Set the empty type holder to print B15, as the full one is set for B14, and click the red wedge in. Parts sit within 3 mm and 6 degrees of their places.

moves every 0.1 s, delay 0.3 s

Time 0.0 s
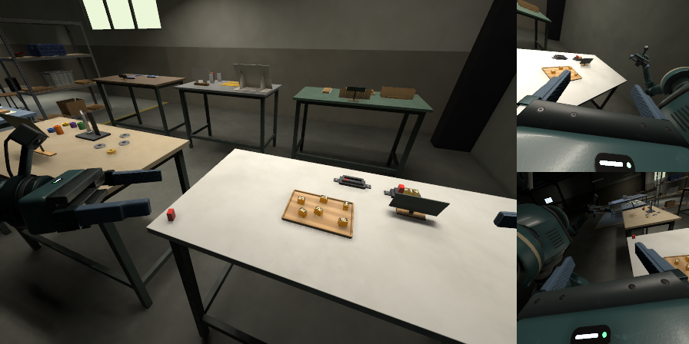C531 R574547292403507522522500598110e616590222 L460546322596507528529479406110e375579250 E504532

hold
B502499504
B506497514
B512494528
B518490542
B524488553
B529486563
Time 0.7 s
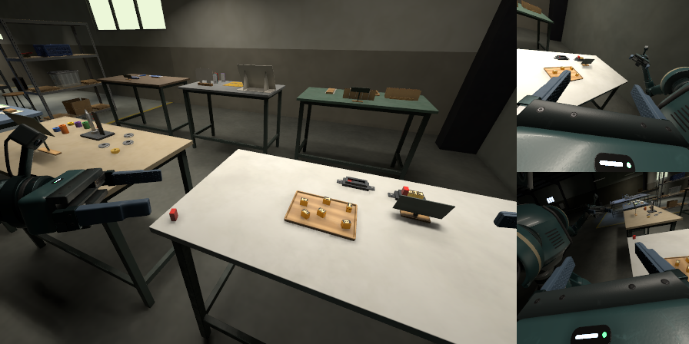C531 R574547292403507522522500598110e616590223 L460546322596507528529480406110e375579250 E504532

B532485570
B533484575
B534484577
B533484576
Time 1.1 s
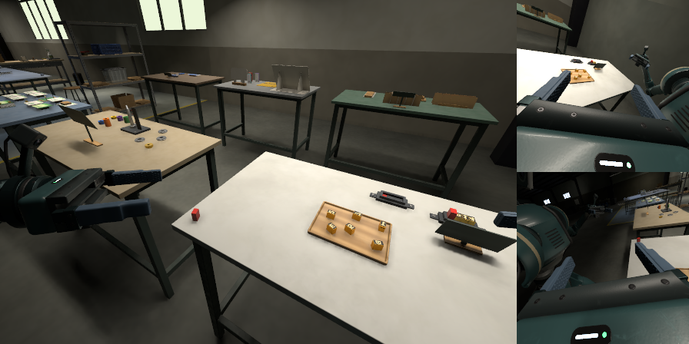C531 R574547292403507522522500598110e614590218 L460546322596507528529480406110e375579251 E504532

B532485571
B529486564
B524488555
B519490544
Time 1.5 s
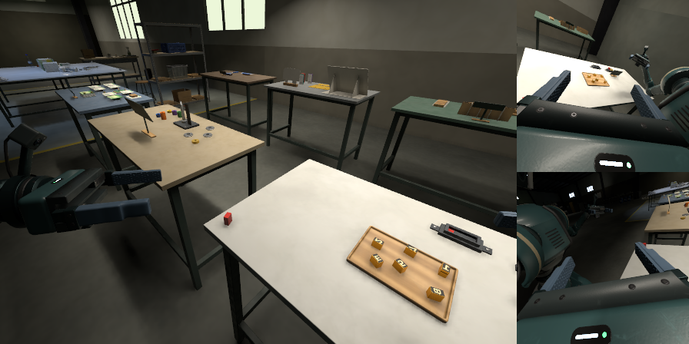C532 R574547292403507521521500598110e614590218 L460546322596507528529479406110e375579251 E504532

B513493531
B507496516
hold
hold
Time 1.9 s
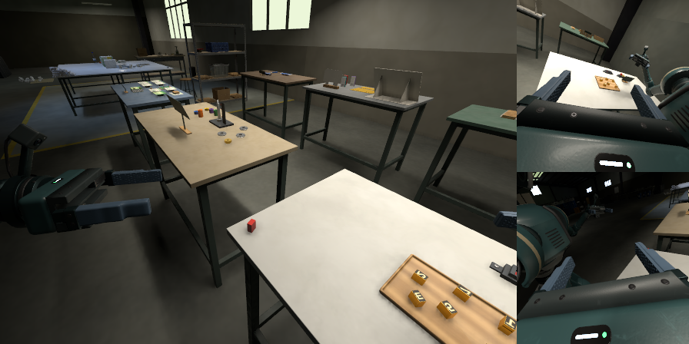C532 R574547292403507521521500598110e616590222 L460546322596507528529479406110e375579249 E504532

hold
hold
hold
E491502
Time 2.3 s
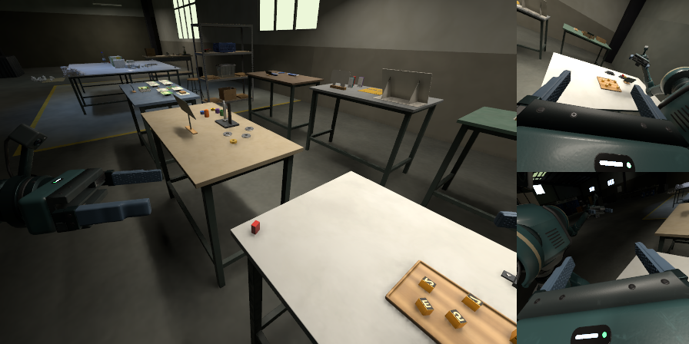C531 R574547292403507522522500598110e616590222 L460546322596507528529479406110e375579250 E504532

E467507
E436513
E409519
E401521
E415518
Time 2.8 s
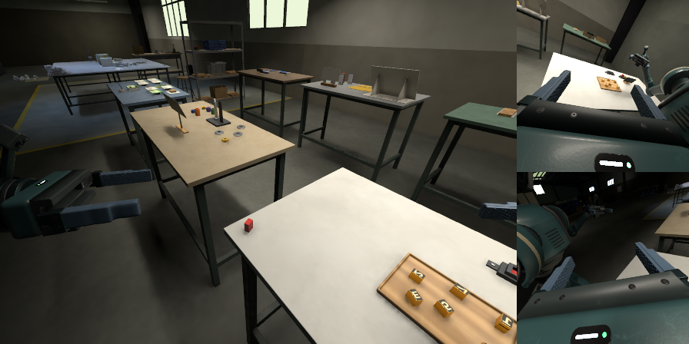C532 R570547297401507515515500599110e616589230 L454545319594507534535479409110e374579241 E500533

E445511
hold
hold
hold
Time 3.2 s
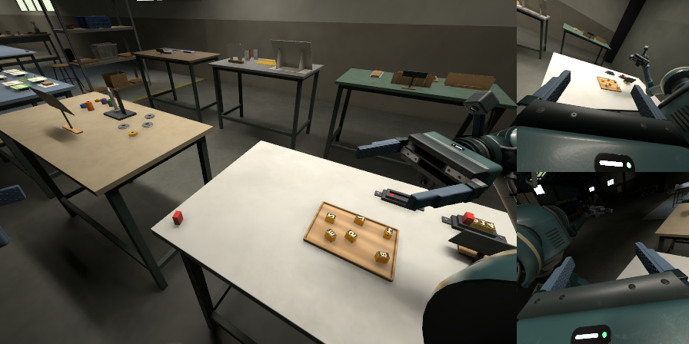C537 R539545321404507475475500597110e607588278 L424544295573507568568479430110e381578192 E477538

hold
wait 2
R497503503501500498460
R494508508503500494460
R490514514505499488460
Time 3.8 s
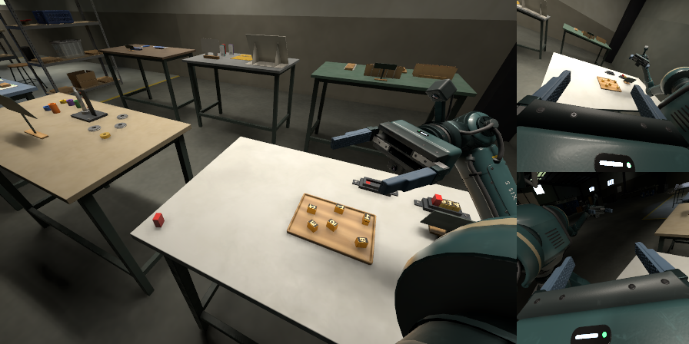C538 R536545323405507471471500596110e606588282 L421544292570507571571479432110e383577188 E475538

R486520520507497482460
R484524524507494476460
R485526525507493473460
R491522520505494477500
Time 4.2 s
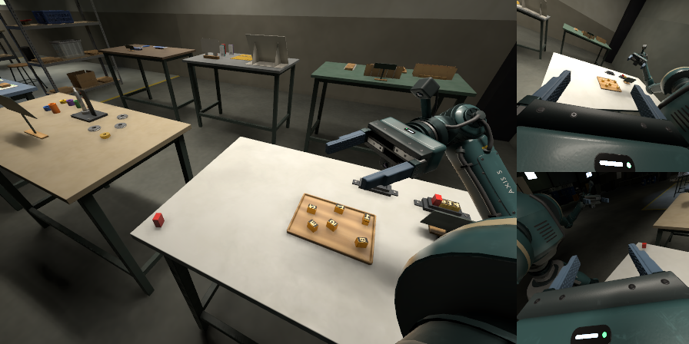C537 R531551328408524470469499595080e609580289 L421544292570507571571480432110e383577188 E475538

R497516514503495483500
R500512510502496487500e500467516
R500511509502496487500e494484516
R500511509502496487500e487501519
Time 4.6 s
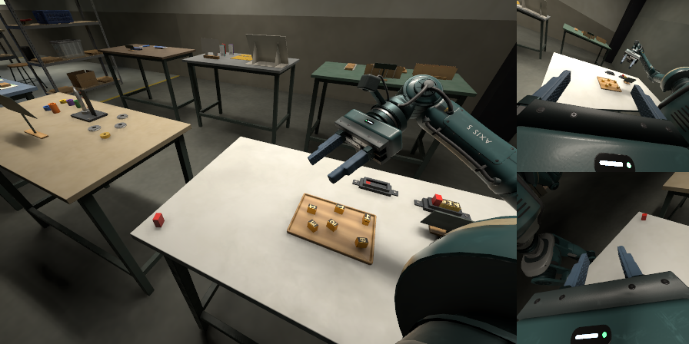C538 R527560336424554464460504592044e613557301 L421544292570507571571479432110e383577188 E475538

R502517511503494482500
R505525514504491475500
R509528516506489470500e468504533
R514529515507489468500e477489526
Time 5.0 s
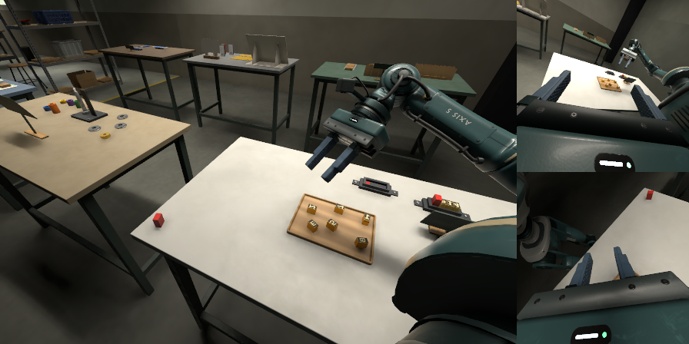C537 R528565340440570462455510589040e608556310 L421544292570507571571479432110e383578188 E475538

R520531512510489469500e485483518
R522532510514489470500e493484510
R523533509518489473500e501484503
R524533508522490476500e506484498
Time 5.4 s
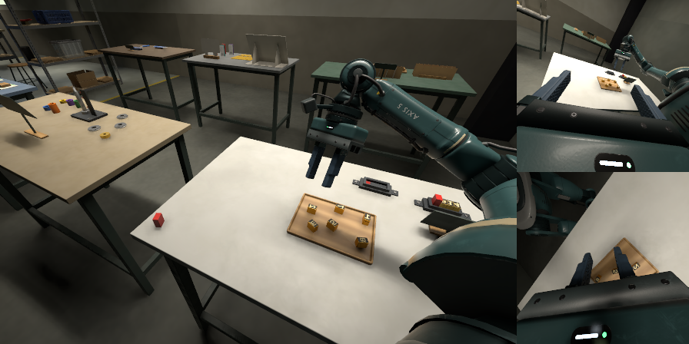C538 R533578347482592464449523583040e597554321 L421544292570507571571479432110e383577188 E475538

R524534507525491480500e510489493
R523533507526492483500
R520530507523493488500
R517526506519495492500
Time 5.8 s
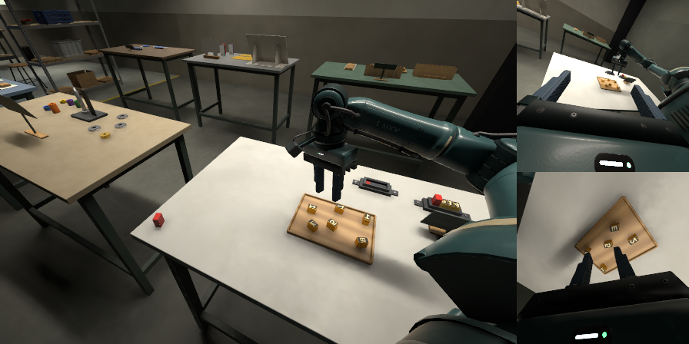C538 R542590350517598489445519582040e598549322 L421544292570507571571479432110e383578188 E475538

R513520504512497496500
R509514503506498499500
R505508502
hold
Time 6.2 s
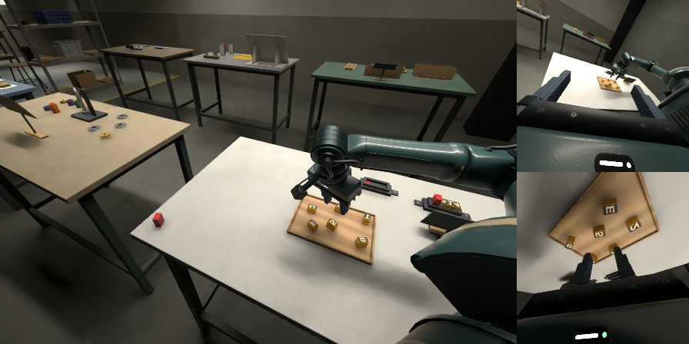C538 R550603353532592522440502580040e604549317 L421544292570507571571479432110e383577188 E475538

hold
R500501499
R498509497501499500500
R496517495
R496519496500499500500
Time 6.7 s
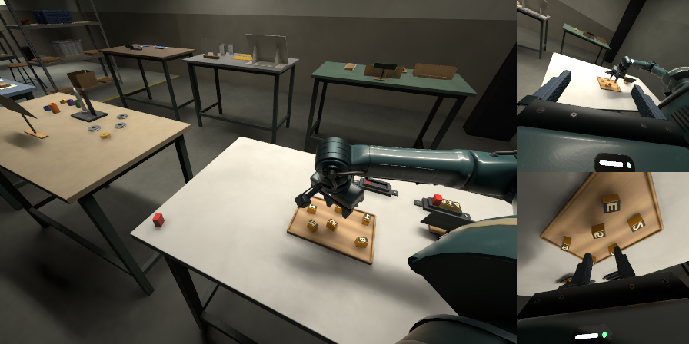C538 R551605353532592524439500579040e605549315 L421544292570507571571479432110e383577188 E475538

R498517499
R500516500
R500515500
R500511499
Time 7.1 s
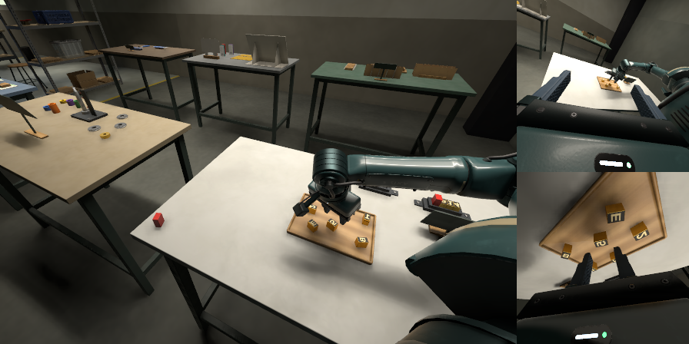C538 R550610352532592525438500579040e604551316 L421544292570507571571479432110e383577188 E475538

R500506500
hold
R500501500
hold
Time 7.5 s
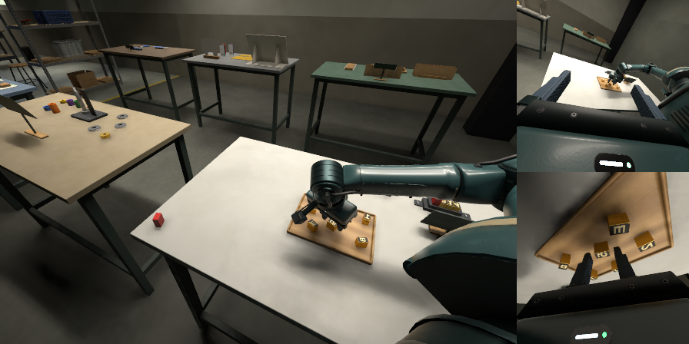C538 R550617352532592525438500579040e603553316 L421544292570507571571479432110e383577188 E475538

hold
R500500500500500500480
hold
hold
hold
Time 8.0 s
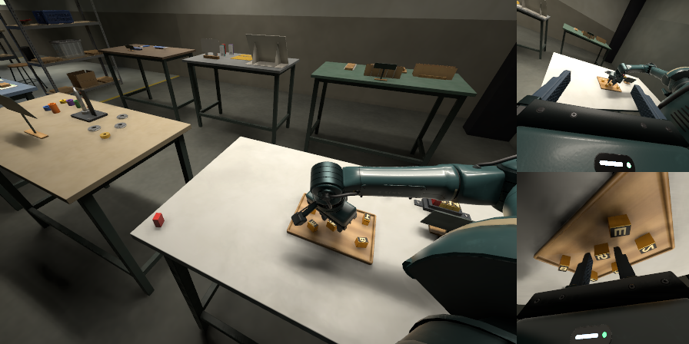C538 R550617352531592525438500579040e603553316 L421544292570507571571479432110e383577188 E475538

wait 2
R500499500500500500494
R500493500
R501486501
R505474504501503501500
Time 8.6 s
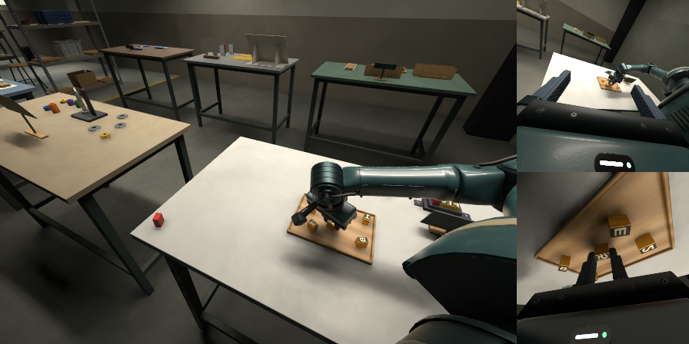C538 R550617352531592525438500579025e603553316 L421544292570507571571479432110e383577188 E475538

R512466509503508501500
R526467519504514501500
R538474527505520502500
R545483532506524503500
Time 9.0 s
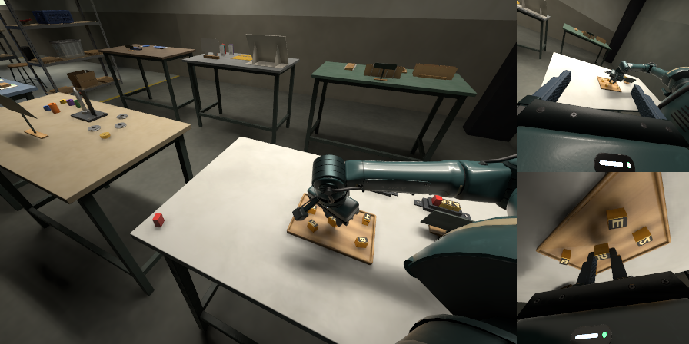C538 R551611352531592525439499579025e604551315 L421544292570507571571479432110e383577188 E475538

R545490533505526503500
R545495532503528503500
R544498532501528503500
R544500531499528502500
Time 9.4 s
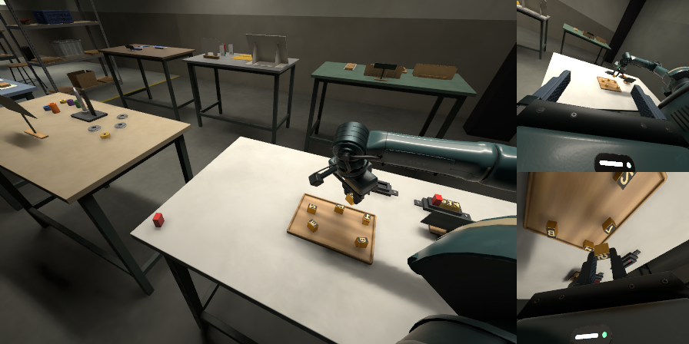C538 R567600364535591521467491594025e610545310 L421544292570507571571480432110e383577188 E475538

R543502531497527501500
R541506530496526500500
R539509529495523499500e474506526
R533512524495518498500e471507527
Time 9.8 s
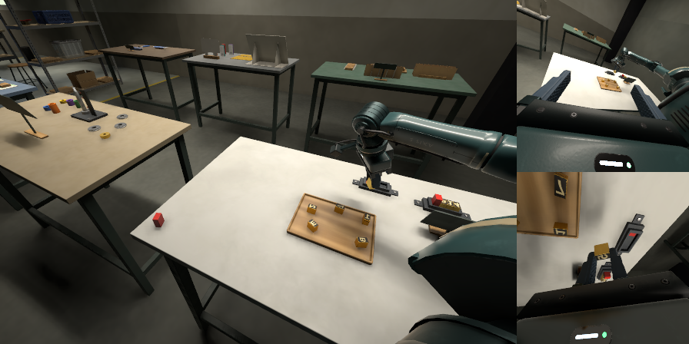C538 R586599378537593506508491599025e607546313 L421544292570507571571479432110e383577188 E475538

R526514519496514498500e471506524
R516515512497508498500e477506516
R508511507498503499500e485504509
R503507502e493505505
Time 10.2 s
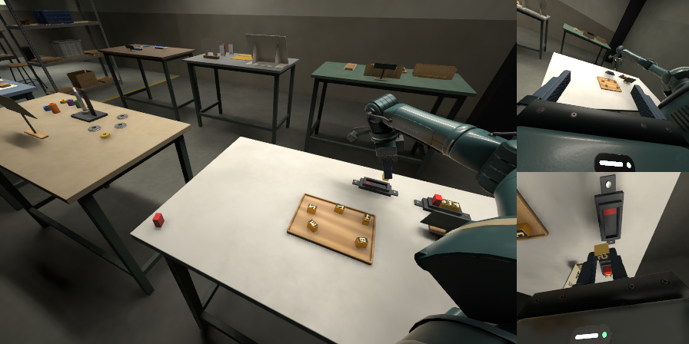C538 R600603388536593488537497593025e599549321 L421544292570507571571479432110e383577188 E475538

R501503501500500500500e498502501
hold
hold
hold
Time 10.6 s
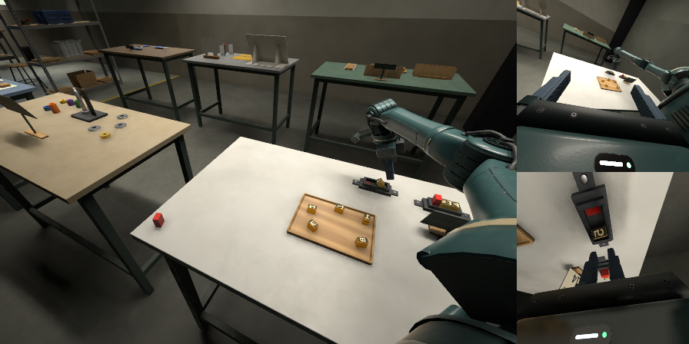C538 R605608391536592482544500590019e592551326 L421544292570507571571479432110e383578188 E475538

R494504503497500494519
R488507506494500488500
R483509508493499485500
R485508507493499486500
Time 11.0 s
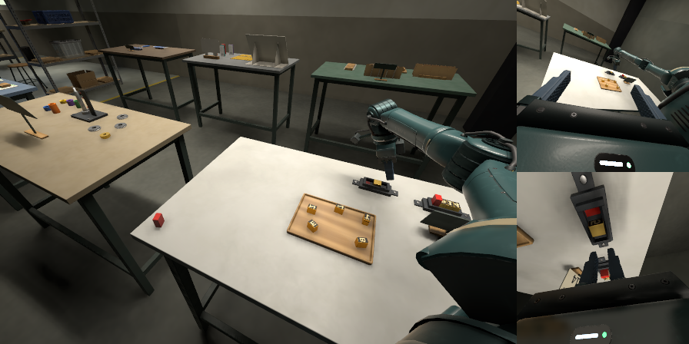C537 R605608392538590481544500590022e589552328 L421544292570507571571480432110e383578188 E475538

R490509504496499491500
R496510501
R501509500500500499500
R500507500
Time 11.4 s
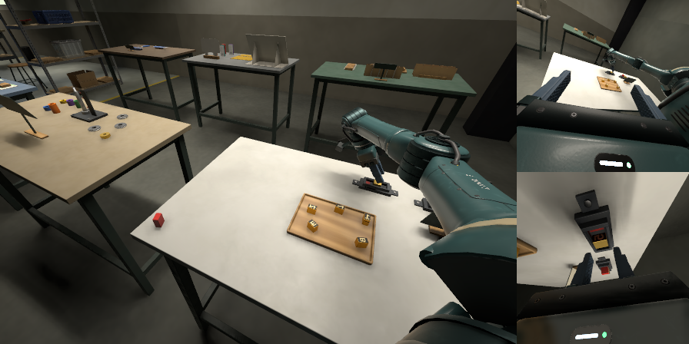C538 R599612394554580474543500590038e573555335 L421544292570507571571479432110e383578188 E475538

hold
hold
hold
R501501500500500500493
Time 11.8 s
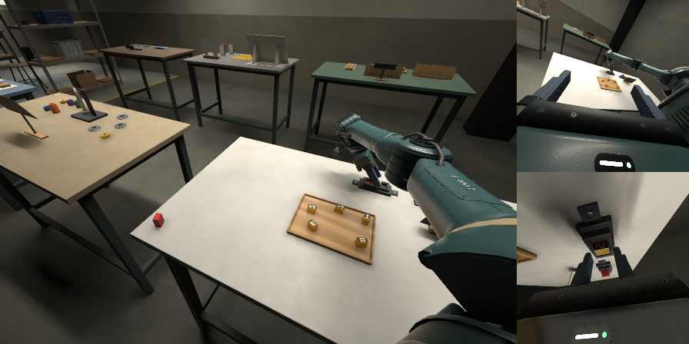C538 R599615394555579474543500590038e571556335 L421544292570507571571479432110e383578188 E475538

hold
R500502500
R500502500500500500488
hold
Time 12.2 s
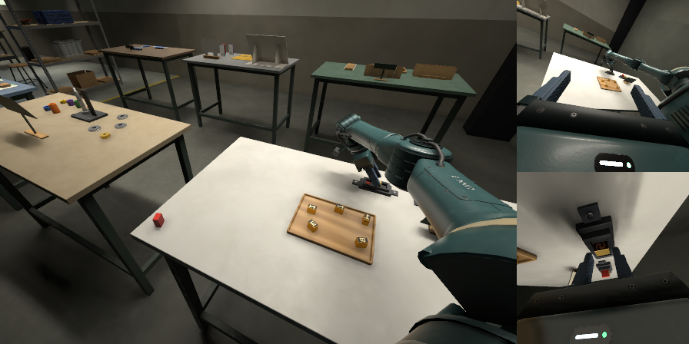C538 R599615394555580474543500590031e571556335 L421544292570507571571479432110e383578188 E475538

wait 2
R500500500500500500494
R500497500
R500495500
R500493500
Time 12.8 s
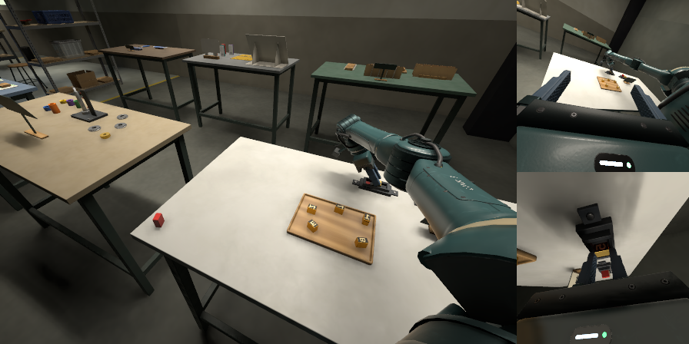C538 R599616394555580474543500590025e571556335 L421544292570507571571479432110e383578188 E475538

R499492501500500501500
R495485502502500505500
R489479502505500510500
R482482503508500516500
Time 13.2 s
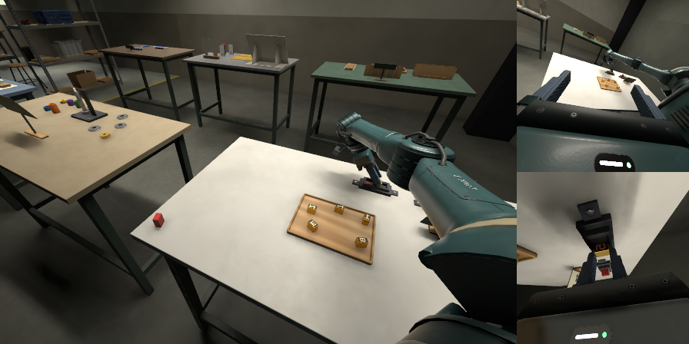C538 R599613394554580474543500590025e572555335 L421544292570507571571479432110e383578188 E475538

R475489505510500521500
R472495506511500524500
R473499506511500524500
R475502505511501524500
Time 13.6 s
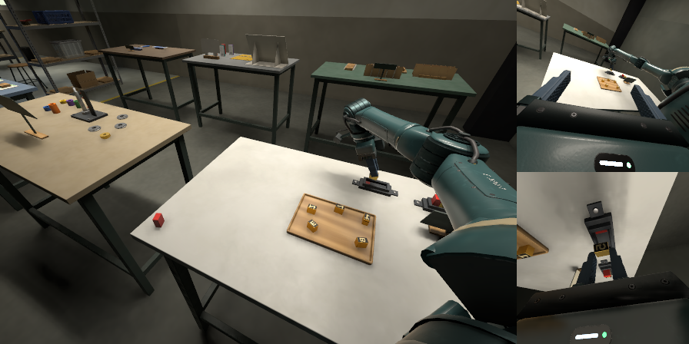C537 R593607396540590481543500590025e581552332 L421544292570507571571480432110e383578188 E475538

R475503505512500524500
R476504505512500525500
R477505505512500525500
R477506505512500524500
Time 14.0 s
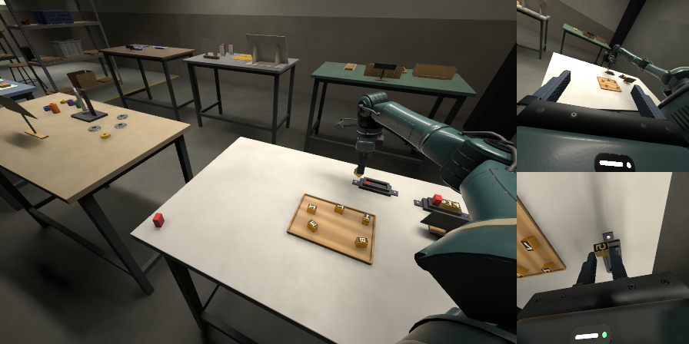C538 R582606398506600497543500590025e591552327 L421544292570507571571479432110e383578188 E475538

R476506505512500524500
R475507505512500525500
R476508505511500524500
R476510505511500523500
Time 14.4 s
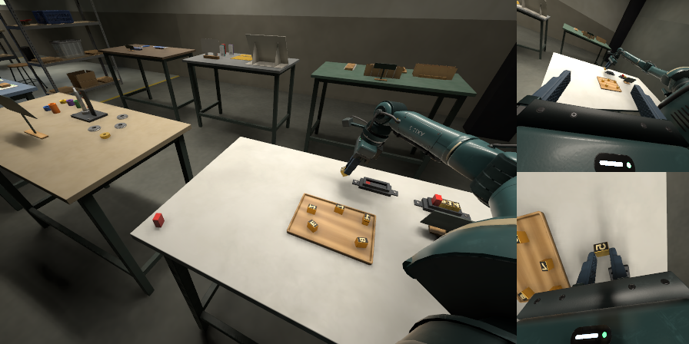C538 R570608400467593516543499590025e602554317 L421544292570507571571479432110e383578188 E475538

R476512505511500522500
R479514504509500519500
R484515504507500514500
R490513502505500509500
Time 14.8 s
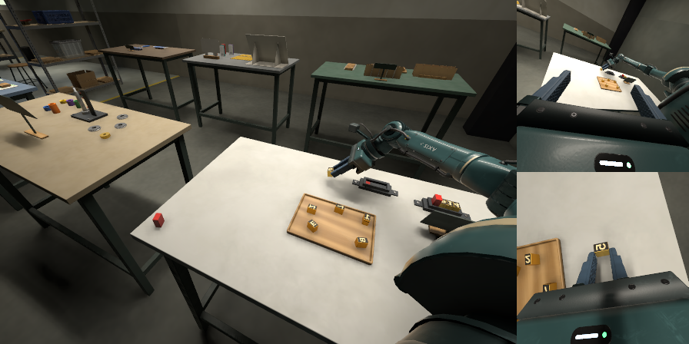C538 R560612402439573530543499590025e605559313 L421544292570507571571479432110e383578188 E475538

R495509501
R498504500501500502500
hold
hold
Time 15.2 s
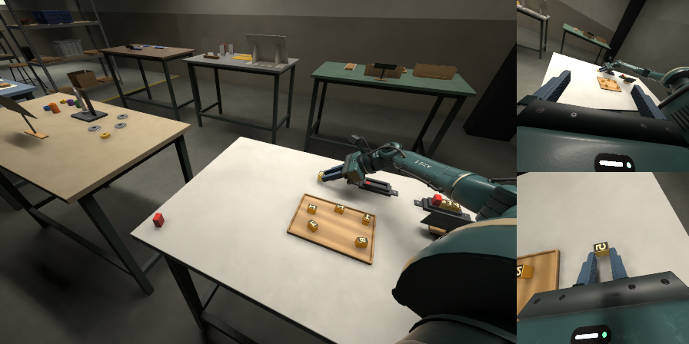C538 R555617403429561535543499590025e603565312 L421544292570507571571479432110e383578188 E475538

R500500500
hold
R500502500
R500504500
R500506500
R500506500
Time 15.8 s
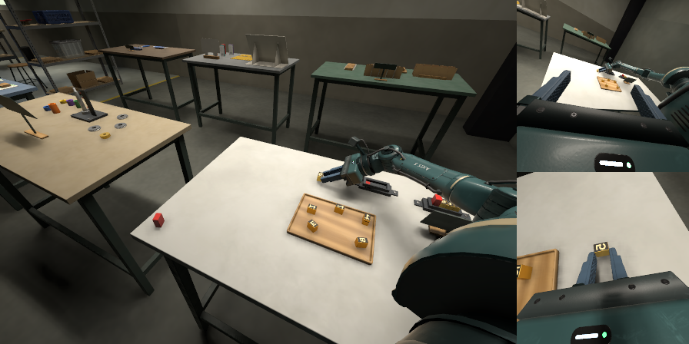C538 R555618403428560535543499590025e603565312 L421544292570507571571479432110e383578188 E475538

R500505500
R500500500
hold
hold
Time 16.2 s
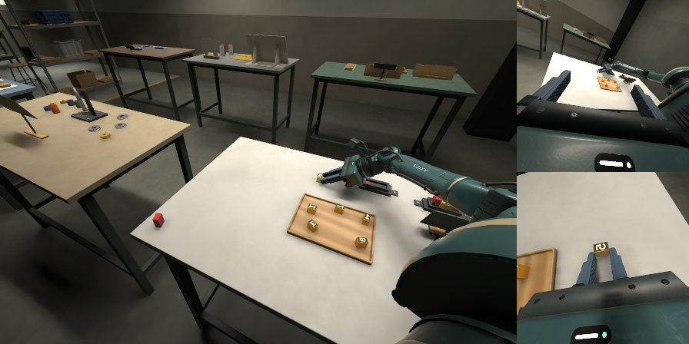C537 R555619404428560535543499590025e602566312 L421544292570507571571480432110e383578188 E475538

hold
hold
hold
R500500500500500500513
hold
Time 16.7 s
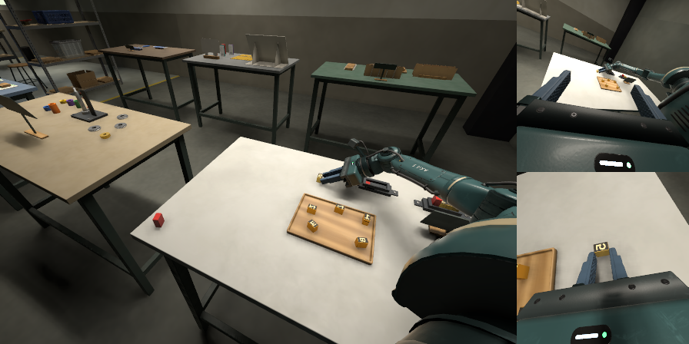C538 R555619403428560535543499590025e602566312 L421544292570507571571479432110e383578188 E475538

hold
hold
R499500500498500497500
R497499501494500489500
R495498502491500483500
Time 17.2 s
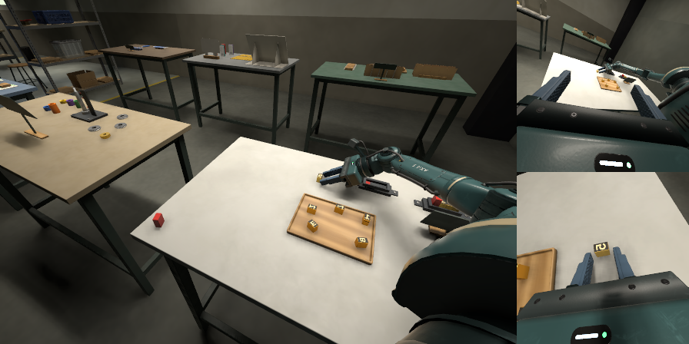C538 R555619403428560535543499590038e602566312 L421544292570507571571479432110e383578188 E475538

R495497502490500480500
R496497502490500480500
R497497503490501480500
R497497502492501483500
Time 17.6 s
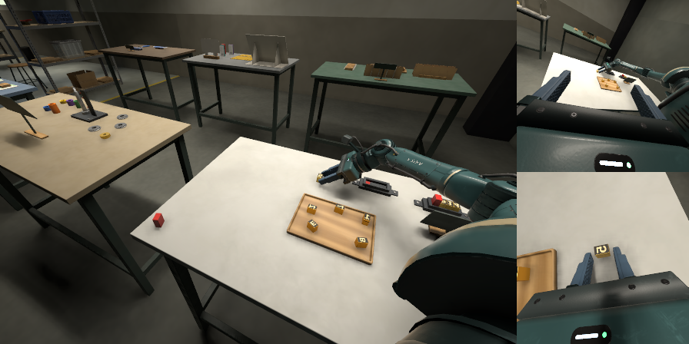C538 R554619404440575529543500590038e600562317 L421544292570507571571479432110e383578188 E475538

R498498501495500490500
hold
hold
hold
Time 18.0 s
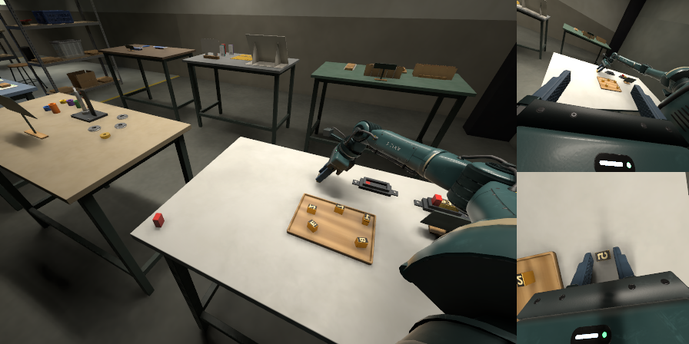C538 R552618405462590519544500590038e593559323 L421544292570507571571479432110e383578188 E475538

R500500500500500500482
hold
hold
hold
hold
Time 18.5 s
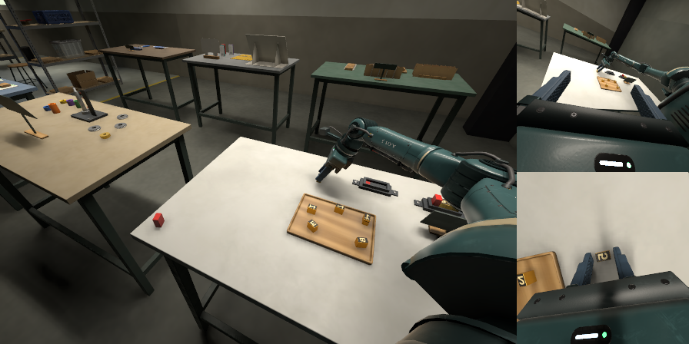C538 R552618405463591518544500590038e593559323 L421544292570507571571479432110e383578188 E475538

hold
hold
hold
R500498500500500500494
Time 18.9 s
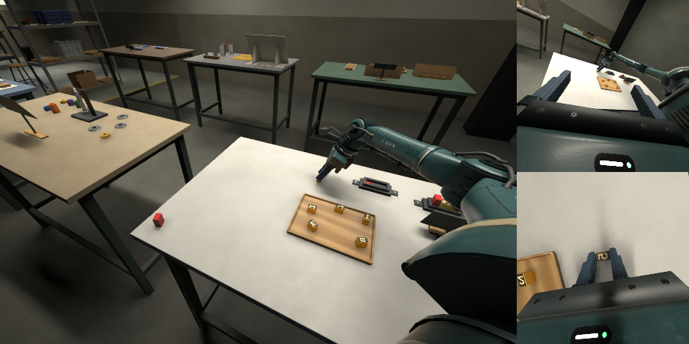C538 R552618405463591518544500590025e593559323 L421544292570507571571479432110e383578188 E475538

R500493500
R501485500
R505474499
R514468497
R529470493
R542476489
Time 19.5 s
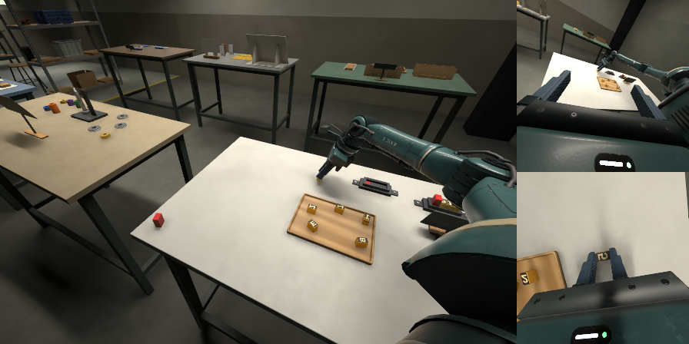C538 R552615405463591518544501590025e594558323 L421544292570507571571479432110e383578188 E475538

R549484487
R551490487
R552496487
R552500487
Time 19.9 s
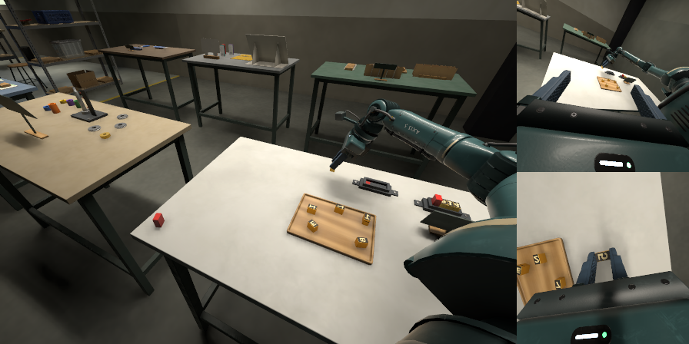C538 R564603402463591518544500590025e601552319 L421544292570507571571479432110e383578188 E475538

R550503487
R545507488
R535512491
R525514494
